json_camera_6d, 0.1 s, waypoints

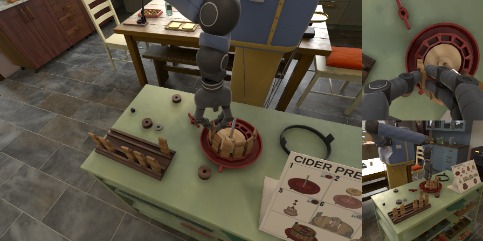R 116 13 628, 15 63 76, 98 -16 -7, 3, tips 0 -13 176, 15 12 178, -15 12 177. Camera 652, -9 -64 -77
{"arm": {"position": [0.116, 0.013, 0.628], "rotation": [-0.081, -0.762, 0.642, 0.985, -0.160, -0.066], "gripper": 0.003, "thumb": [0.000, -0.013, 0.176], "index": [0.015, 0.012, 0.178], "middle": [-0.015, 0.012, 0.177]}}

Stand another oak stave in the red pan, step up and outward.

{"arm": {"position": [0.115, 0.015, 0.632], "rotation": [-0.074, -0.765, 0.640, 0.987, -0.147, -0.062], "gripper": 0.000, "thumb": [0.000, 0.002, 0.169], "index": [0.015, 0.001, 0.173], "middle": [-0.015, 0.001, 0.173]}}
